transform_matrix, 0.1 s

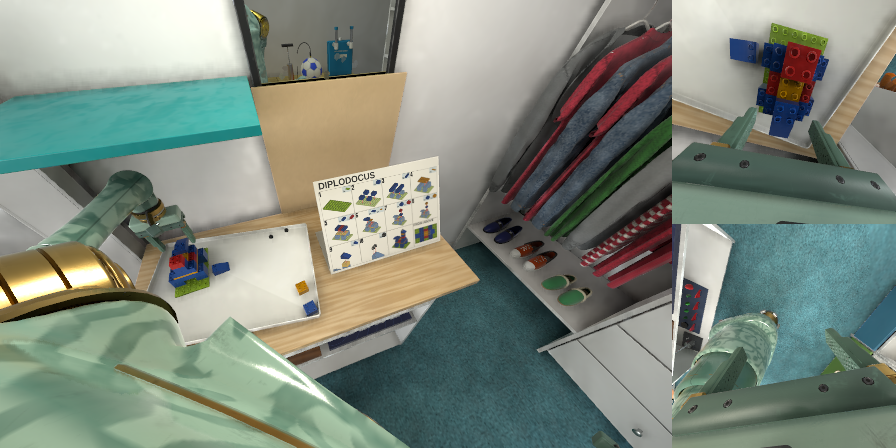R 246 -329 -4, 0 0 -100, 0 -100 0, 110. L 226 673 108, 1 0 -100, -81 59 -1, 73. Base. Head 31 47. Camera 111 41 646, 58 35 -73, 51 -86 0
right matrix: 1.000 0.000 0.000 0.246 0.000 -1.000 0.001 -0.329 0.000 -0.001 -1.000 -0.004; gripper: 0.110
left matrix: -0.588 -0.809 0.008 0.226 -0.809 0.588 -0.003 0.673 -0.002 -0.008 -1.000 0.108; gripper: 0.073
base: 0.000 0.000 0.000
head: 0.540 0.821

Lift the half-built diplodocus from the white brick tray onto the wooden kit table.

left matrix: -0.588 -0.809 0.009 0.226 -0.809 0.588 -0.004 0.673 -0.002 -0.009 -1.000 0.089
head: 0.538 0.821
